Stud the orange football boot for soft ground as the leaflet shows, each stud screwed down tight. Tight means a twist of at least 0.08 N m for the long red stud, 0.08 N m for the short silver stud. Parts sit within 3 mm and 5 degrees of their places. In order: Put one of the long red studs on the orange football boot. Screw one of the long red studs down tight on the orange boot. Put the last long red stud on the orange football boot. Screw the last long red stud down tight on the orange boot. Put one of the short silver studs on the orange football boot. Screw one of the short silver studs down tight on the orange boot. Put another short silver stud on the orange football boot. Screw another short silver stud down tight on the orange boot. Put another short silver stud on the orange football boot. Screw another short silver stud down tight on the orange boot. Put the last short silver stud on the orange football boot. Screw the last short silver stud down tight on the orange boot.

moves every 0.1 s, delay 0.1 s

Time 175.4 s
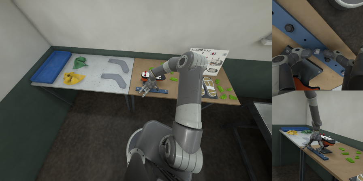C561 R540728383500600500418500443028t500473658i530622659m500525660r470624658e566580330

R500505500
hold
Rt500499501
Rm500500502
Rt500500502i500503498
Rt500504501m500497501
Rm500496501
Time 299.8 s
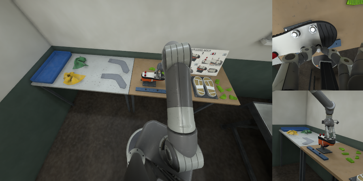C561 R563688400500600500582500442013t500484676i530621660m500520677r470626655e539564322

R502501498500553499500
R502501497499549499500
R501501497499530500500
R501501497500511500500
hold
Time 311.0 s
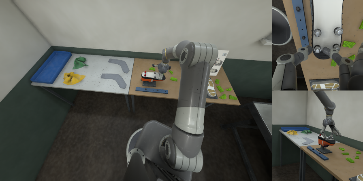C561 R564689400500600500502500600028t500473676i530621660m500525678r470626655e562561321

R500500500500448500500
R500500500500448500500
R500500500499449500500
R500500499499449500500
R500500500500449500500
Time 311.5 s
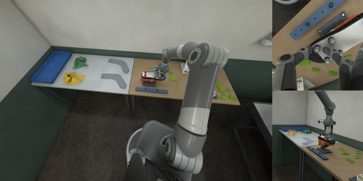C561 R563689400500600500416500555028t500473676i530621660m500525678r470626655e571563320

R500500500500449500500
R500500499500448500500
R500500499500448500500m500501501
R500500500500449500500
R500500500500453500500
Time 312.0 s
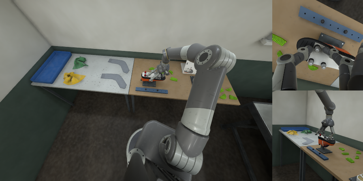C561 R563689400500600500409500459029t500473676i530621660m500525678r470626655e579565319

R500500500500471500500
Rm500499500
R500500500500499500500
R500500500
hold
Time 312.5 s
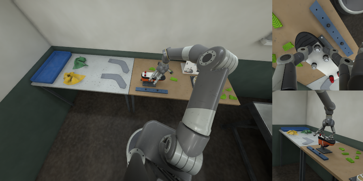C561 R564689400500600500423500436028t500473676i530621660m500524678r470626655e581566319

Rt500508501m500495501
Rt500512497m500491497
Rt500513497m500491497
Rt500514496m500491497
Rt500514496m500491497
Rt500513495
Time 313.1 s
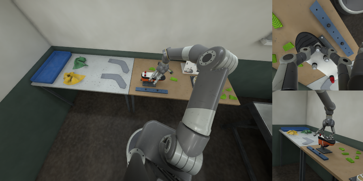C561 R564689400500600500423500436013t500482676i530621660m500518677r470626655e581566319

Rm500490496
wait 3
R498499498500522500500
R498500498500545500500
R498500499500552501500
R498499499500552501500
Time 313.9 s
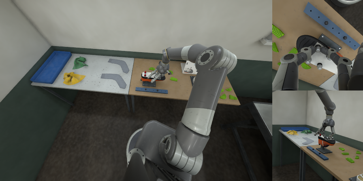C561 R564689400500600500403500475012t500482676i530621660m500518677r470626655e577564319

R498499499500553500500
R498499500500553500500
R498499500500552500500
R498499500500552500500
R498499501500552500500
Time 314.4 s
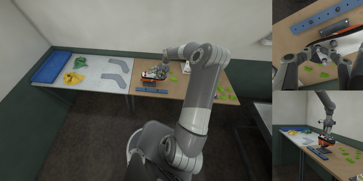C561 R564689400500600500428500569012t500483675i530621660m500518677r470626655e568562320

R498499501500552500500
R499499501500552500500
R499499502501552500500
R499499502501552500500
R500499501500552500500
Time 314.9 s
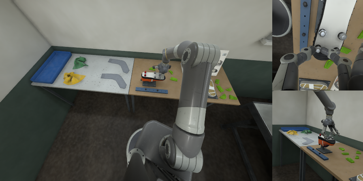C561 R564689400500600500520500598012t500483675i530621660m500518677r470626655e559561321

R500500501500552500500
R500500501500552500500
R501499501500552499500
R501500501500552499500
R501499500501552500500
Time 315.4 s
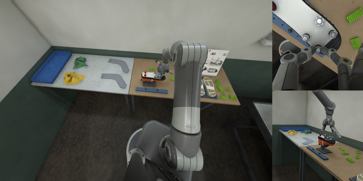C561 R563689400500600499594500535012t500483675i530621660m500519677r470626655e549562322

R502499500501551500500
R502500500500551500500
R501500499500551499500
R501500499500552499500
R501500498500552500500
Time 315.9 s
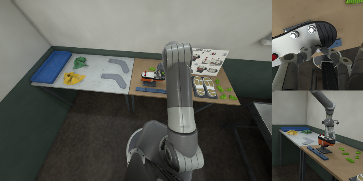C561 R563689400500600500580500440012t500483675i530621660m500519677r470626655e538564322

R501500498500551500500
R501500498499548500500e485507501
R500500498499529500500
R500500497500509500500
hold
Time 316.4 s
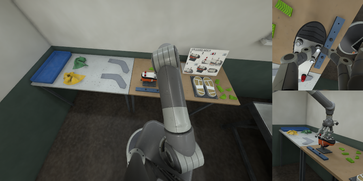C561 R564689400500600500515500401012t500483675i530621660m500519677r470626655e532567323

hold
Rt500492500m500505500
Rt500494499m500504499
R500500498t500495498
Rt500495498m500505500
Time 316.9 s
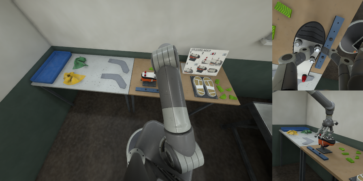C561 R564689400500600500515500401021t500478674i530621660m500522676r470626655e532567323

Rt500495500m500503501
Rt500496502
Rt500498502m500500501
Rm500500501
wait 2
R500499500500478500500
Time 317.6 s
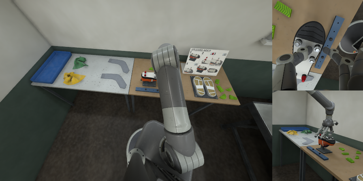C561 R564689400500600500516500401029t500473675i530621660m500525678r470626655e532567323

R501499500500455500500
R501498500500448500500
R501499500500448500500
R500500500500449500500
R500500500500449500500
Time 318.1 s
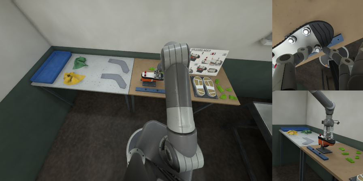C561 R564689400500600500589500455028t500473675i530622660m500525678r470626655e542563322

R500500500500448500500
R500499500500448500500
R500499500499448500500
R500500500499449500500
R500500500500449501500
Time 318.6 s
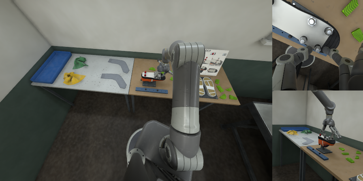C561 R564689400501600500585500553028t500473675i530622660m500525678r470626655e552561321

R500500500500448501500
R500500500500448500500
R500500500500449500500
R500500500500449500500
R500500499500449500500
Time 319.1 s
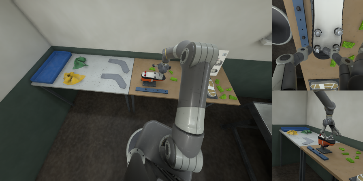C561 R564689400500600500500500600028t500473675i530622660m500525678r470626655e562561320

R500500499500449500500
R500500500500448500500
R500500500499448500500
R500500500500449500500
R500500500500449500500
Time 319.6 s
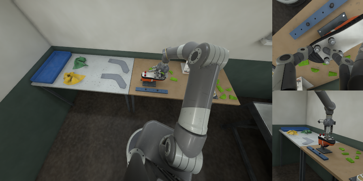C561 R563689400500600500415500553028t500473675i530622660m500525678r470626655e572563320

R500500499500449500500
R500500499500448500500
R500501499500448500500
R500501500500449500500
R500501500500452500500
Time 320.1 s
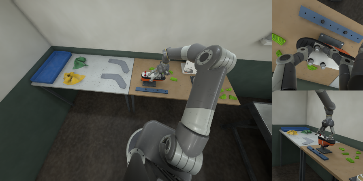C561 R563689400500600500410500456028t500473675i530622660m500525678r470626655e580565319

R500500500500471500500
R501500500500491500500
hold
hold
Rt500507501m500496501
Rt500511498m500491497
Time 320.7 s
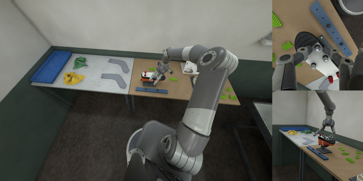C561 R564689400500600500425500434028t500473675i530622660m500525678r470626655e582566319

Rt500511498m500491497
Rt500512497m500491497
Rt500512497m500491497
R499499499
Rm500491496
hold
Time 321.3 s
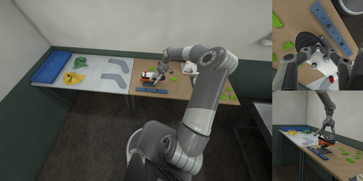C561 R564689400500600500424500435013t500482676i530622660m500518676r470626655e581566319

hold
R498500499500522500500
R498500499500545500500
R498499499500552500500
R498499499500553500500
R498500500500553500500
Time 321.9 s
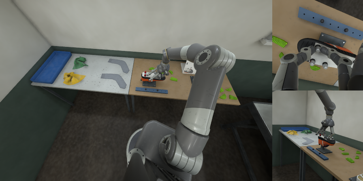C561 R564689400500600500400500503013t500482676i530622660m500518676r470626655e575564319

R498500500500552501500
R498499500500552501500
R498499500500553500500
R498500501500553500500
R499500501500552500500
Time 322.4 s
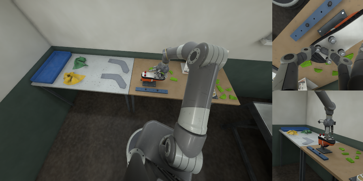C561 R564689400500600500450500587013t500482676i530622660m500518676r470626655e567562320

R499499501500552500500
R499499501501553500500
R499499501501552500500
R500500501500552500500
R500500501500553500500
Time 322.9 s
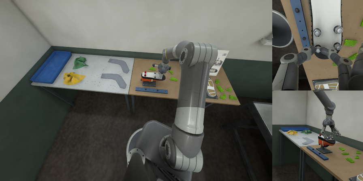C561 R564689400500600500547500588013t500482676i530622660m500518676r470626655e558561321

R500499501500552499500
R501499501500552500500
R501500500501552500500
R501500500500551499500
R501499500500552499500
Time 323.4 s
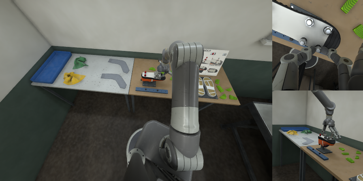C561 R564689400500600500600500507013t500483676i530622660m500519676r470626655e547562322

R501500500500552500500
R501500499500551500500
R501500499500552500500e484504500
R501500498500552499500
R501500498500551499500
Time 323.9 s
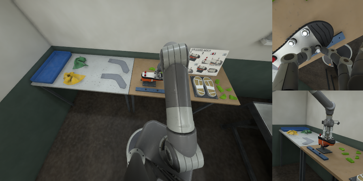C561 R564689400500600500558500418013t500482676i530622660m500518676r470626655e537565322

R500500498500548500500
R500500498500529500500
R500500498499509500500
hold
hold
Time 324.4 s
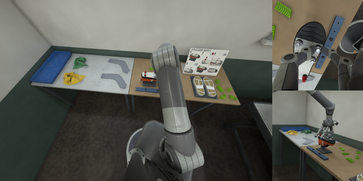C561 R564689400500600500515500401013t500482676i530622660m500518676r470626655e532567323

R500500497500499500500t500492500i500503497m500505500
Rt500494499m500504499
R500500498t500495498
Rt500494498m500505500
Rt500495500m500503501
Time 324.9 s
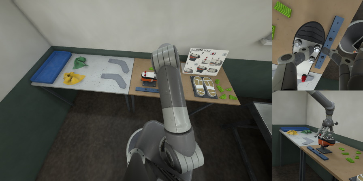C561 R564689400500600500515500401023t500476674i530621660m500523675r470626655e532567323

Rt500497502m500502502
Rt500499502m500500502
hold
Rm500500501
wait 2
R500499500500478500500i500506494
R500499500500455500500
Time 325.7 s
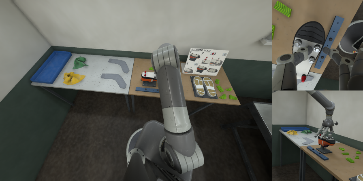C561 R564689400500600500520500402028t500473676i530621660m500525678r470626655e533566323

R501499500500448500500
R501499500500448500500i500506494
R500499500500448500500
R500499500500448500500
R500500500500449501500
